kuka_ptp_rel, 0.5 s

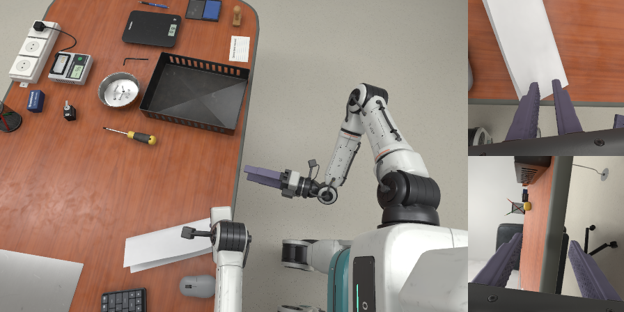R joints 15 73 -90 126 -64 -84 35, 377 -348 747, 97 -17 -17, -17 3 -99, 70. L joints 96 -6 -99 79 -94 73 99, 459 -136 824, 21 -12 -97, 21 -96 17, 20. Torso joints 266. Camera 396 -53 1683, 4 -35 -94, -99 -14 1

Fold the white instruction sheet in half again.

R: PTP_REL {A1 -0.12, A2 -0.05, A3 -0.06, A4 0.08, A5 -0.14, A6 -0.18, A7 -0.07}
L: PTP_REL {A1 -4.17, A2 -2.95, A3 -4.32, A4 -4.88, A5 0.48, A6 2.23, A7 -2.69}
